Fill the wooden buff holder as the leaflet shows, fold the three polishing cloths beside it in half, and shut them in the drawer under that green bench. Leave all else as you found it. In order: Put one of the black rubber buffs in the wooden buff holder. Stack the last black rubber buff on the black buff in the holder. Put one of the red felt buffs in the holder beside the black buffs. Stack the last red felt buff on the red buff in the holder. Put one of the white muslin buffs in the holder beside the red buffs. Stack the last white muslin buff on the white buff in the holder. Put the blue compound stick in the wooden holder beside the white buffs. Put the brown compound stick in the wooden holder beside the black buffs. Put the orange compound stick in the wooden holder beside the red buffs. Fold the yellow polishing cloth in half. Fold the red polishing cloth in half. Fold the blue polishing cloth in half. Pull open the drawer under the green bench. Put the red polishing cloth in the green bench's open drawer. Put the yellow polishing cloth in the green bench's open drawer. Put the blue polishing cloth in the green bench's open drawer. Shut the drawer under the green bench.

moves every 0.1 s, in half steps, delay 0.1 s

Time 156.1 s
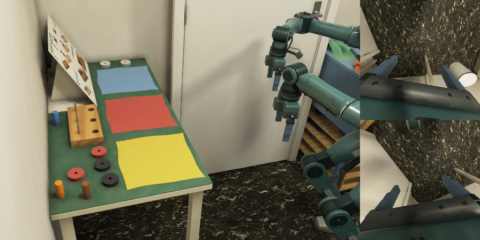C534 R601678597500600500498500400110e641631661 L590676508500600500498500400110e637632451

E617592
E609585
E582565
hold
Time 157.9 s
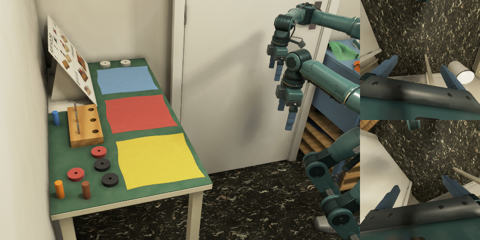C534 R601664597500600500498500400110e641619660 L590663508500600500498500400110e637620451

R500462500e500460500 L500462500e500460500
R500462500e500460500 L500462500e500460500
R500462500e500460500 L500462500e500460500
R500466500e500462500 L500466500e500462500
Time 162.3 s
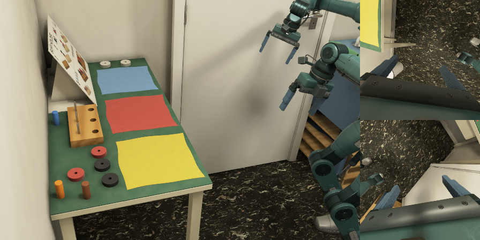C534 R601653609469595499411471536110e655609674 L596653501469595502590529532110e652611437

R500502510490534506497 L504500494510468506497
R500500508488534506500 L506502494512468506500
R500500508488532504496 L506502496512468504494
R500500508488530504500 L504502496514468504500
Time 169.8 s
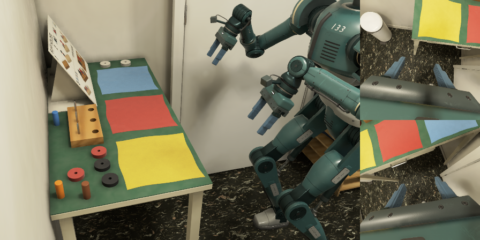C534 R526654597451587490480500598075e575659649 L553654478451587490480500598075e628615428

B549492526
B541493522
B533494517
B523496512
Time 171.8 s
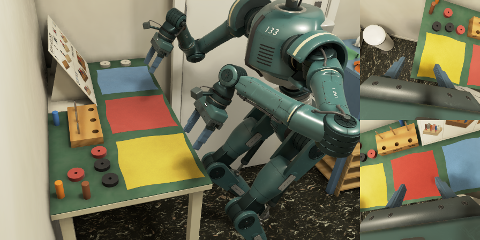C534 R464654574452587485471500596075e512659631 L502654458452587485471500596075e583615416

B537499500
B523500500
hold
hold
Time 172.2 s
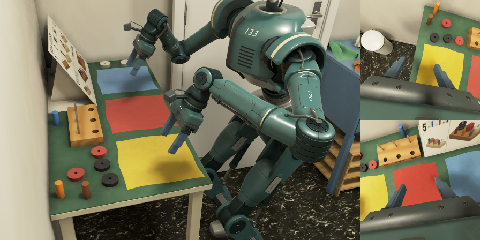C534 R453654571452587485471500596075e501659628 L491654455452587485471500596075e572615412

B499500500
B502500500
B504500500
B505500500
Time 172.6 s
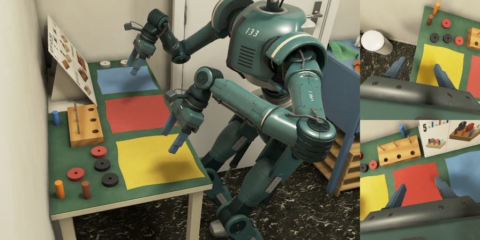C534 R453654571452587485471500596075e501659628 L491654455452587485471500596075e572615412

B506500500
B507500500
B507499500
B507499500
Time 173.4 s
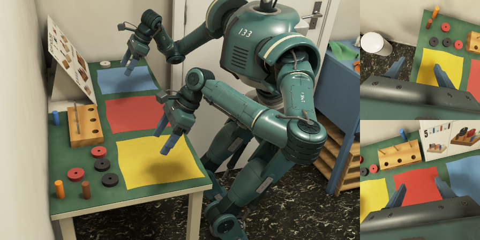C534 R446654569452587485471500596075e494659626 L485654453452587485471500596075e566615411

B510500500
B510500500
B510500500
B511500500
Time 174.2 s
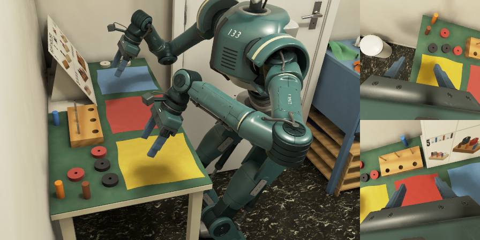C534 R438654567452587485471500596075e486659624 L476653450452587485471500596075e557615408

B510500500
B509500500
B509500501
B509500501
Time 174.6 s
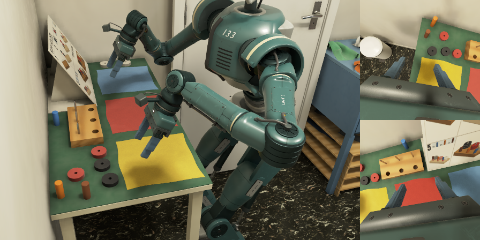C534 R434654565452587485471500596075e482659622 L472653449452587485471500596075e553615407

B509500500
B508500500
B507500500
B506500500
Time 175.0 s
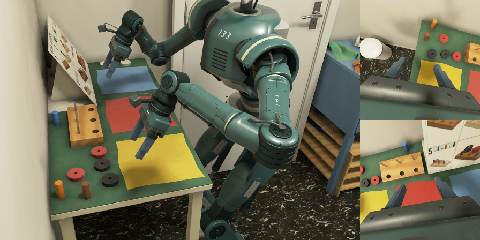C534 R430654564452587485470500596075e478659621 L469653448452587485470500596075e550615406

B506500500
B505500500
B504500500
B503500500
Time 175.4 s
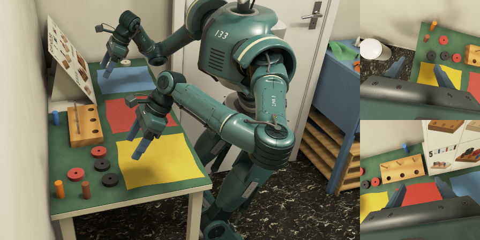C534 R428654564452587485470500596075e476659621 L467654447452587485471500596075e548615405

hold
hold
hold
hold
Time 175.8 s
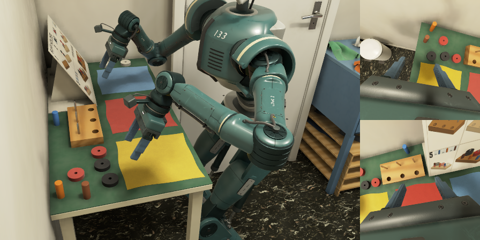C534 R428654564452587485470500596075e476659621 L466653447452587485471500596075e548615405

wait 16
E500502
E500513
E500527
E500533
E500525
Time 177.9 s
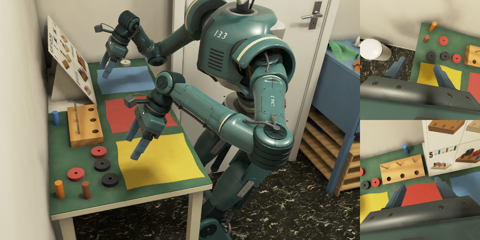C534 R428654563452587485470500596075e476659621 L466653447452587485471500596075e548615405

hold
hold
hold
hold
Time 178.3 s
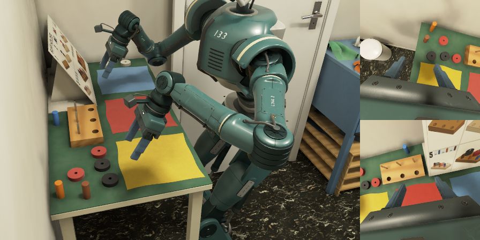C534 R428654563452587485470500596075e476659621 L466653447452587485471500596075e547615405

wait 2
L495506503
L492512506500502500500
L487518509500504500500
L482522511500504500497
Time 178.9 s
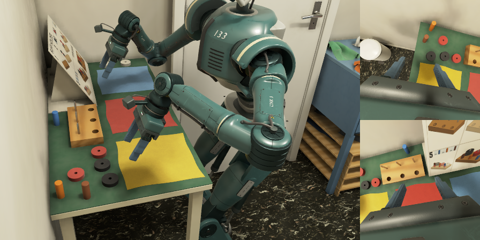C534 R428654564452587485470500596075e476659621 L465656448452587486472500596075e546616405

L476530516500506500500
L471536518500508500500
L468542522500508500500
L463546524501508503500
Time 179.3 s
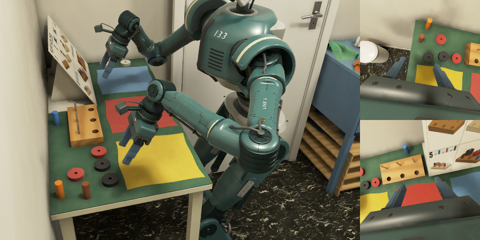C534 R428654563452587485470500596075e476659621 L459663452452587488477500597072e540620407

L463548526501508503500
L463550526500510500496
L463550524500510500500
L468554522500510500500
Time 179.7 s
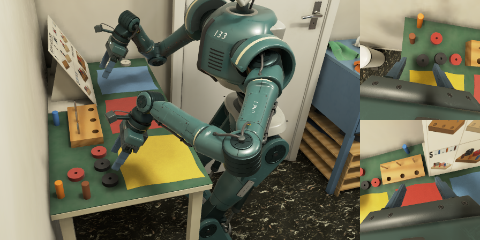C534 R428654564452587485470500596075e476659621 L450674457451587492484500599068e532626411

L476558518
L481560513e483522514
L489556507500502500500
L495546503
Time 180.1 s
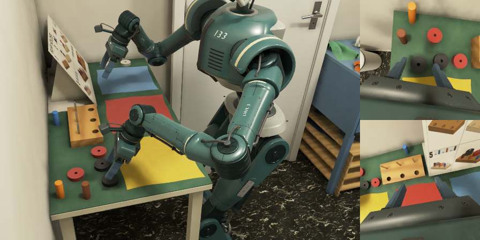C534 R428654564452587485470500596075e476659621 L446687460451587493487500599068e529631414

L500538500
L502528501
L502522501
L500514500
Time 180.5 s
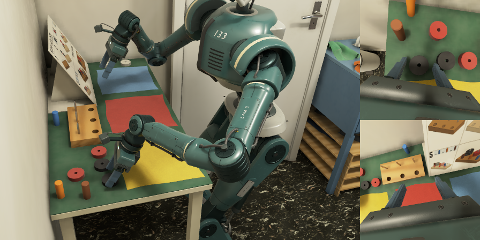C534 R428654563452587485470500596075e476659621 L446694460451587493487500599068e529634415

hold
L500502500
hold
hold
L501500498500500500496
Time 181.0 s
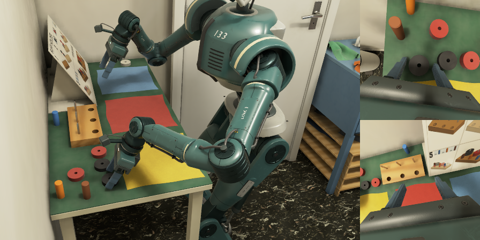C534 R428654563452587485470500596075e476659621 L446694460451587493487500599068e529634415

hold
L500500500500500500496
hold
L500500500500500500496
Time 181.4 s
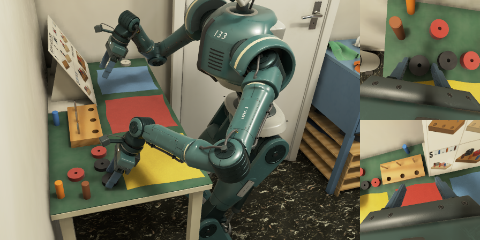C534 R428654563452587485470500596075e476659621 L446694460451587493487500599060e529634415

hold
L500500500500500500496
hold
L500500500500500500496
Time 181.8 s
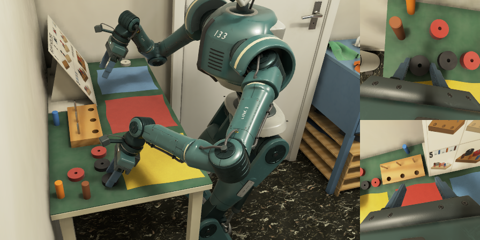C534 R428654563452587485470500596075e476659621 L446694460451587493487500599051e529634415

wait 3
L499492502
L499484502
L497474501
L497464503
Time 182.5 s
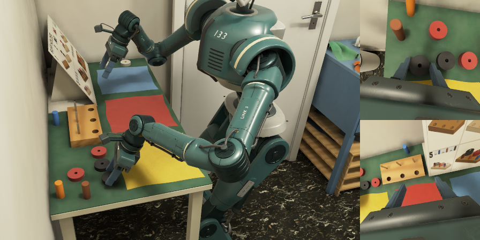C534 R428654563452587485470500596075e476659621 L446691460451587493487500599051e529633415

L494454505
L494448505
L490440512
L483438522e471474506
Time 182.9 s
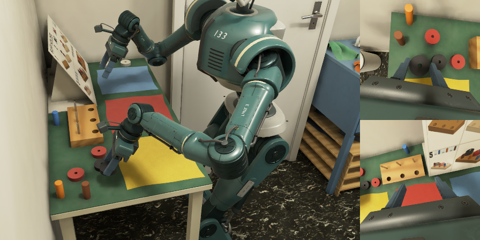C534 R428654563452587485470500596075e476659621 L445680462451587494487500599051e527630415

L474448538500504500500
L466464550500506500500
L461480559500508500500
L460492563499508502500
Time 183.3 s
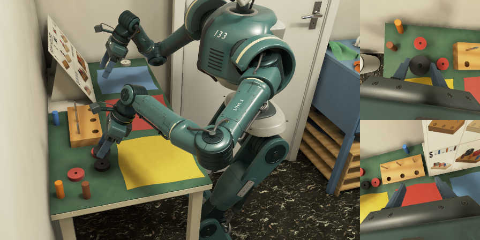C534 R428654563452587485470500596075e476659621 L438672472451587495491500600051e516627420

L458498562501508503500
L458500562502508501500
L460500563500506500500
L460498563499506502500
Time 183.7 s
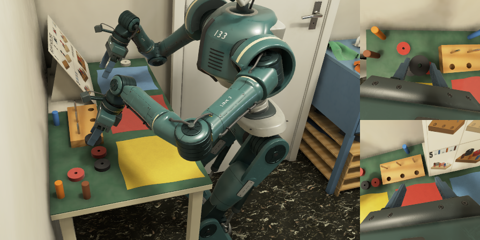C534 R428654563452587485470500596075e476659621 L429672486450587498496500600051e505628430

L460498561499508502500
L458498562500508500500
L458500562500508500500
L460500563501508503500
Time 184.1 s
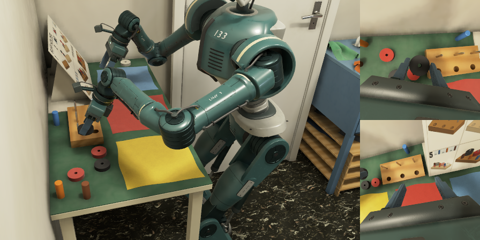C534 R428654563452587485470500596075e476659621 L419672499450587501502500600051e496628442

L466502554
L471504546500502500500
L477506535
L483506528
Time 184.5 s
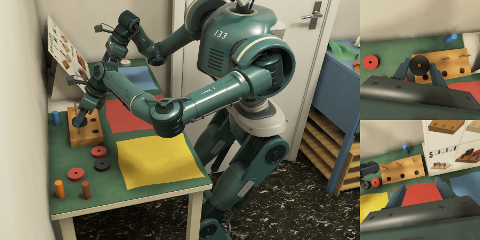C534 R428654564452587485470500596075e476659621 L413673509450587502504500600051e490628452

L488504519
L492504512
hold
L499500502
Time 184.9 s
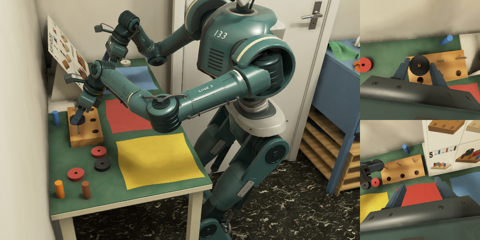C534 R428654564452587485470500596075e476659621 L411674512450586502504500600051e489629456

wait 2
L500500500
L500502500
L499504502
L497506503
L497506503
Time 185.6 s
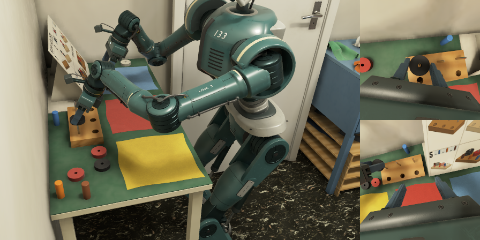C534 R428654563452587485470500596075e476659621 L411674512450586502504500600051e489629456

L499508502
L499510502
L499510502
L500512500
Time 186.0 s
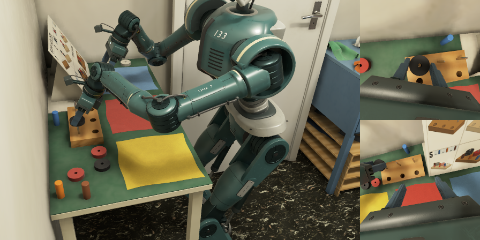C534 R428654563452587485470500596075e476659621 L410676513450586502504500600051e489630457

L500512500
L500512500
L499512502
L499512502
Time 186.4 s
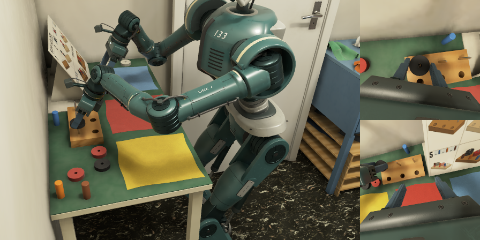C534 R428654563452587485470500596075e476659621 L411678513450587502504500600051e489631457

L499512502
L499510502
L499510502
L499512502
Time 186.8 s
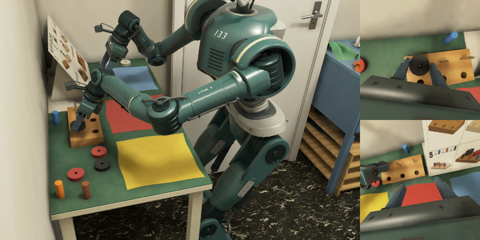C534 R428654563452587485470500596075e476659621 L410681513450587502504500600051e490632457

L499514502
L499512502
L499512502
L499512502
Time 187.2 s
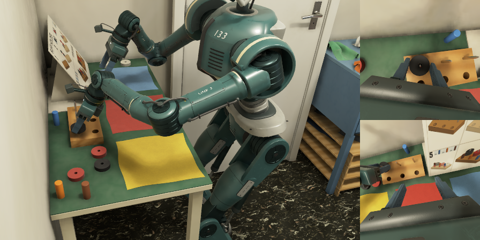C534 R428654563452587485470500596075e476659621 L410683513450587502504500600051e490633458

L499512502
L499512502
L499512502
L499512502
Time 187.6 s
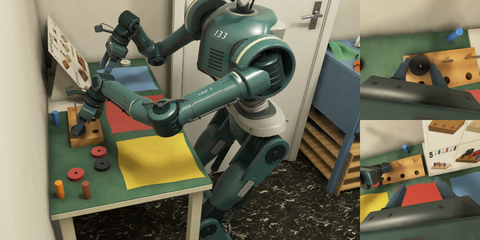C534 R428654563452587485470500596075e476659621 L410686513450587502504500600051e490634458

L499510502
L499508502
L499506502
L500500500500500500500
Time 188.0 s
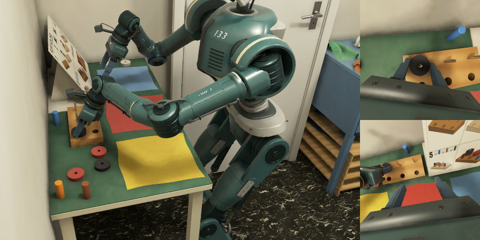C534 R428653563452587485470500596075e476659621 L410687513450586502504500600051e490635458

L499500502
hold
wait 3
L499500502502500501510
hold
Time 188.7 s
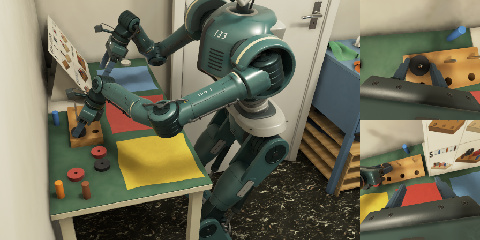C534 R428654563452587485470500596075e476659621 L410687513450586502504500600057e490635458

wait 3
L500500500
hold
hold
L502494501
L504486499
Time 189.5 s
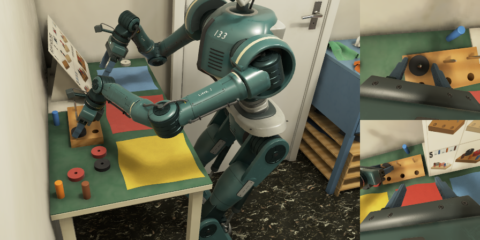C534 R428654563452587485470500596075e476659621 L410687513450586502504500600061e491635458

L505476497
L507470498
L511462499
L514456496
